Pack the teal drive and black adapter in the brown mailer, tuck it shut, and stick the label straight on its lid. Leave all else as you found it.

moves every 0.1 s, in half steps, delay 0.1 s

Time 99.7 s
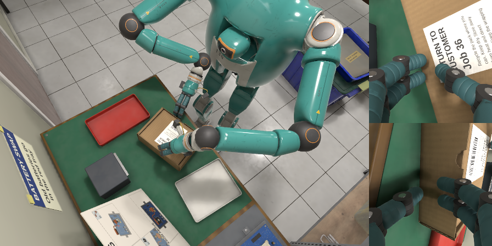C564 R506713367460555426474416451016t500483646i512515646m488516647e461655427 L497704328450585517580538546009t500513646i512487647m488487647e600655320

L545506557t500501500
L556508571e550506493
L558508575t500502500e548506495
R499498501t500497500i500504500m500504500 L552504567t500503501e540506497
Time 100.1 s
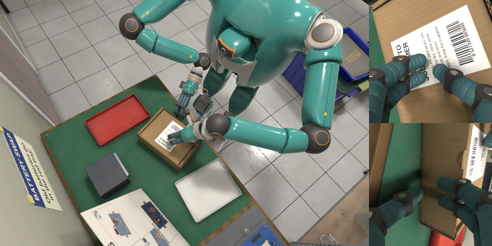C564 R506713367461555426474416451016t500483646i512515646m488516647e461655427 L507705340450585516580538546006t500511645i512487647m488487647e608657319

R494492511504494499500t500488500i500513500m500512500 L534492543t500504501e524498496
R489484523508488497500t500484499i500517500m500517500 L517478517t500509501i500496500m500496500
R479474532516480496500 L506472497504496499500t500514501i500488500m500488500
R472466537520474494500 L506476489510490499500t500519500i500480500m500480500
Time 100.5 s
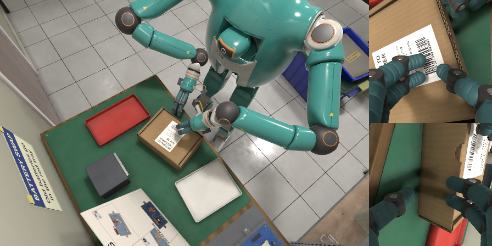C564 R504711371466559427476419446040t500471646i512528647m488528647e458651430 L513702347450585516580538547014t500517646i512486647m488486647e614656318

R469462531518474493500t500497500e455398568 L507478484513486499500
R470466524517478494500e470400558 L509478483514484497500
R472470520516480496500e490376532 L509478483513484496500
R470468518516480496500e510352516 L510476482513482496500
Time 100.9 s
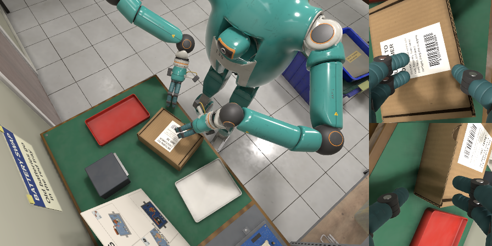C564 R498703377481569430484428432050t500466645i512533646m488533647e449631443 L514697344450584519575532558049t500534646i512468647m488468647e616654317

R469468517516480496500e514368528 L514478483514482497500
R472472517516482496500 L517480480516482499500
R474476514513484496500 L521476476517478497500
R482480510510488496500e504462544 L527476473518474496500
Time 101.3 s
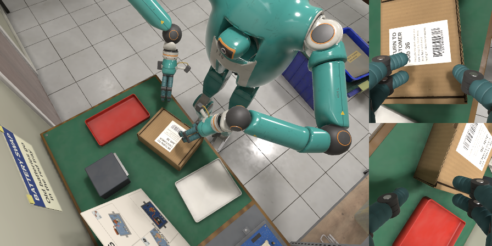C564 R493697381493577436493436424050t500466645i512533646m488533647e451605450 L518692340449583521566523571050t500534646i512467647m488467647e620652317

R490488504 L531478472520474494500
L533478470521474496500
L530480470521474496500
L527480473518478496500
